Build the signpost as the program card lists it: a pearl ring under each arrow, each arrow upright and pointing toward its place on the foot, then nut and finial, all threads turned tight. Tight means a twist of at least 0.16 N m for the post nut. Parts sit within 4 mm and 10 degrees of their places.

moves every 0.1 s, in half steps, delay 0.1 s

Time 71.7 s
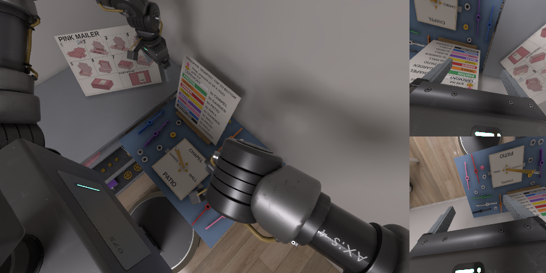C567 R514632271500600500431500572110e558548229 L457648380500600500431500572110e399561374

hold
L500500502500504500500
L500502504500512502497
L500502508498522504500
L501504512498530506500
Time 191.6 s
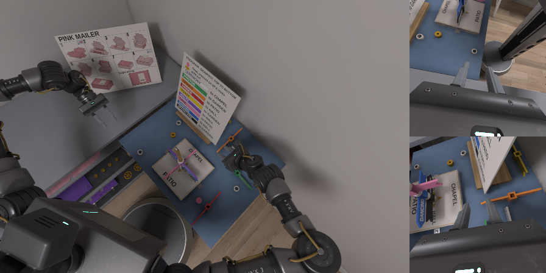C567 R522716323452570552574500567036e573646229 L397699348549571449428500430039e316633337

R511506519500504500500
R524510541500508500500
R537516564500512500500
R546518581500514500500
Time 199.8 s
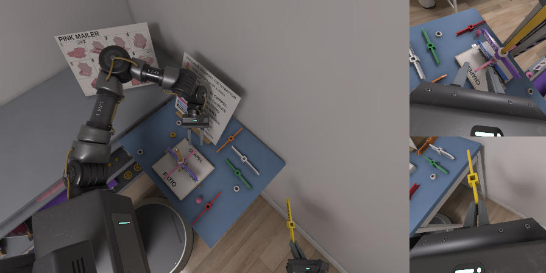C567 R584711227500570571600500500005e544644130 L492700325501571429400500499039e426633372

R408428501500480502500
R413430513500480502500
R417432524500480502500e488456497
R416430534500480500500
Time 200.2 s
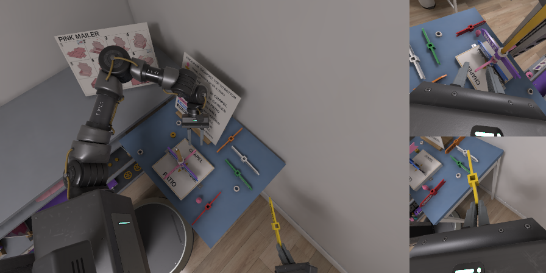C567 R566696229491570571599500513005e540636125 L492700324501571429400500499039e426633372

R416432540500480500500
R417434546500482500500
R423438550500482502500
R425440554500484502500
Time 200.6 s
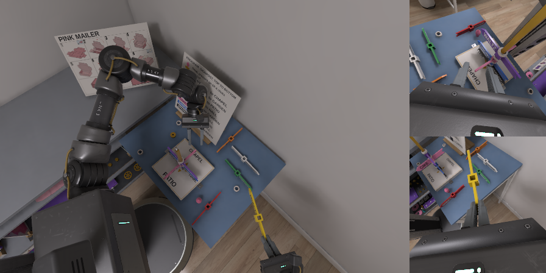C567 R549683238482570569597500526005e540628130 L492700324501571429400500499039e426633372

R425444558502484500500
R423446562502484500500e499456554
R425450564500484500500e501458560
R426452566500484500500e501462566
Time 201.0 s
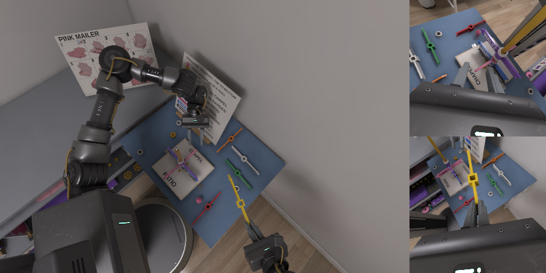C567 R533672250474570566593500537005e540619140 L492700324501571429400500499039e426633372

R426454570502484500500
R426458570502484500500
R424462570500484500500
R424466572500484500500
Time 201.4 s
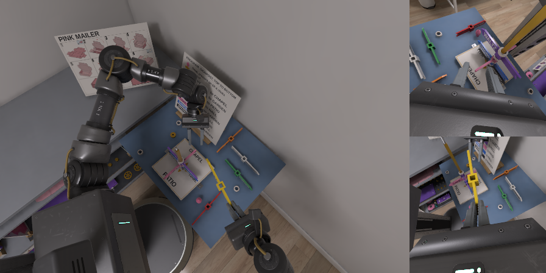C567 R518663264467570563588500547005e539613155 L492700325501571429400500499039e426633372

R422470574500484502500
R420476572502484500500e483476585
R416480570502484500500
R412486567500482500500
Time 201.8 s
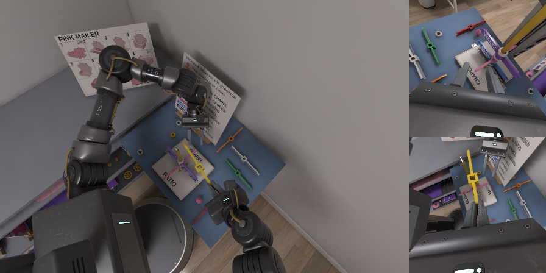C567 R501658279460571558582500557005e536608173 L492700325501571429400500499039e426633372

R413490563500482500500
R415496558500484500500
R423500550502486500500
R440500539502488500500
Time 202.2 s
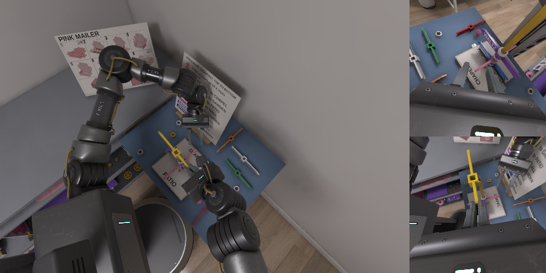C567 R484657291453571553575500566005e531606190 L492700325501571429400500499039e426633372

R459500526500492500500
R477498513500496500500
hold
hold
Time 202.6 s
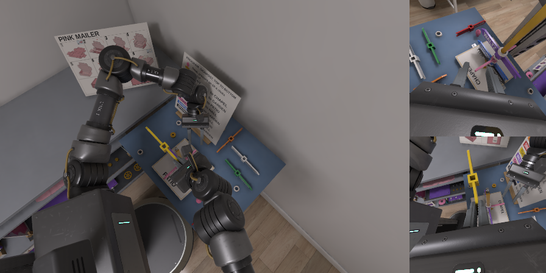C567 R478657295451571551572500569005e529606196 L492700325501571429400500499039e426633372

hold
hold
R518502503
R538502506
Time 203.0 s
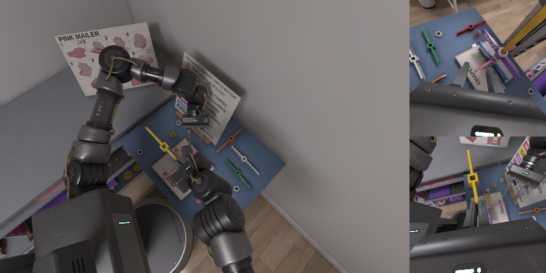C567 R479657295451571551572500569005e529606195 L492700325501571429400500499039e426633372

R548504507
R542508504
R526516503
R510522501
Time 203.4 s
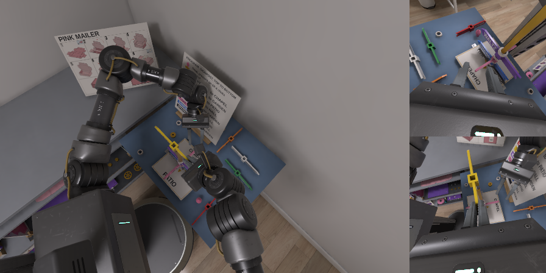C567 R487659296451571551572500569005e531609195 L492700325501571429400500499039e426633372

R500526500
R500524500
R500522500
R500518500e502504502
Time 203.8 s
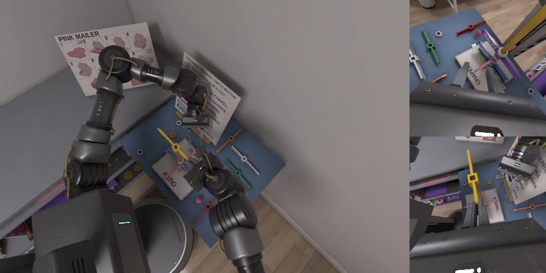C567 R487664296451571551572500569005e532611196 L492700325501571429400500499039e426633372

R498514500e500500500
R498512500
R500512498
R500514498
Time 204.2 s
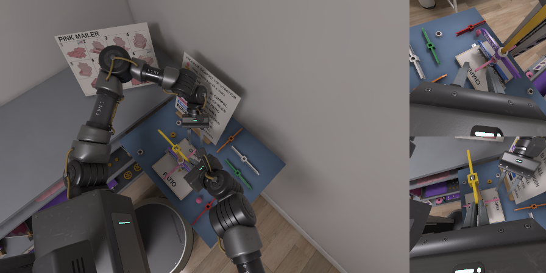C567 R487667296451571551572500569005e532612196 L492700325501571429400500499039e426633372

R500522500
R500532500
R500548500
R500564498
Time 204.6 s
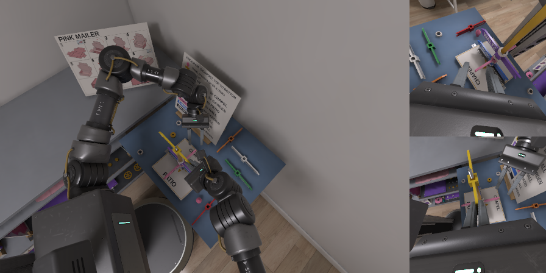C567 R487673296451571551572500569005e534615197 L492700325501571429400500499039e426633372

R500574500
R500574500
R500576498
R500572498
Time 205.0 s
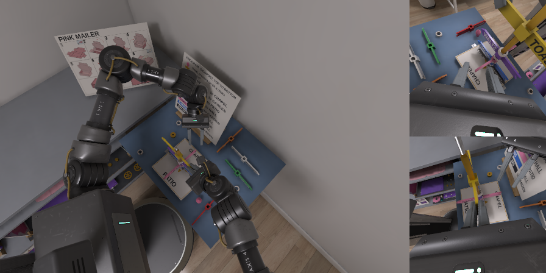C567 R487689296451571551572500569005e537625200 L492700325501571429400500499039e426633372

R500560500
R500544500
R500530500
R500520498
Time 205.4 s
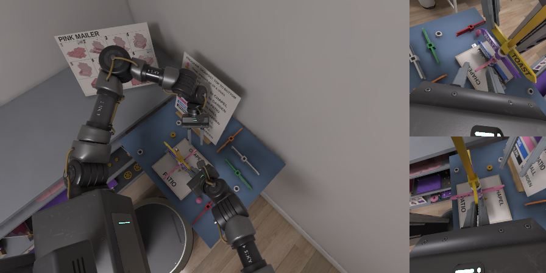C567 R487699296451571551572500569005e538631202 L492700325501571429400500499039e426633372

R500510498
R500504500500500500517
R500500500
hold
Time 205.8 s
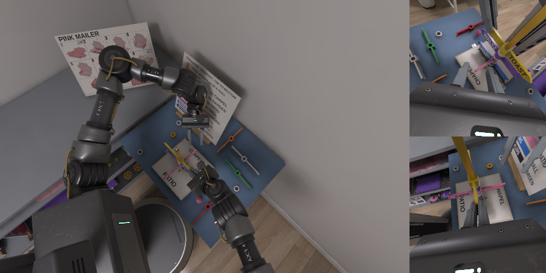C567 R487701296451571551572500569006e539632202 L492700325501571429400500499039e426633372

hold
hold
hold
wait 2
R509488490 L487502517500494500500
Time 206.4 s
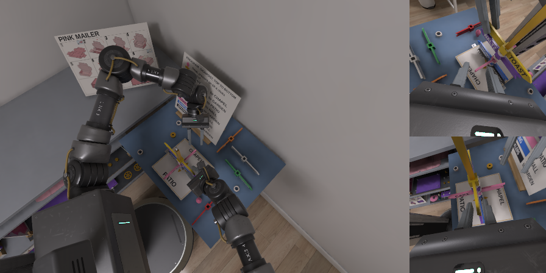C567 R487701296451571551572500569022e539632202 L492700325501571429400500499039e426633372

R519476479e503476474 L474504539500488500500
R529470474500502500500 L459506560500480500500
R536478472500504500504 L448508575500476500500e415534520
R551500477500512500500 L444508581500474500500
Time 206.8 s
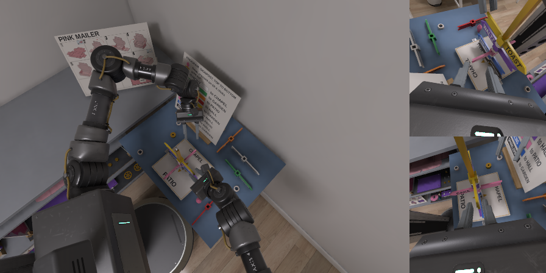C567 R492696292452571552573500568023e540628195 L484701336510571430401500486039e413637375

R565526483500518500509 L448508577500476500500
R579548486500524502500 L459506562500480500500
R587558487500526500505 L472506543502486500500
R593564485500528500500 L485504523502492502500
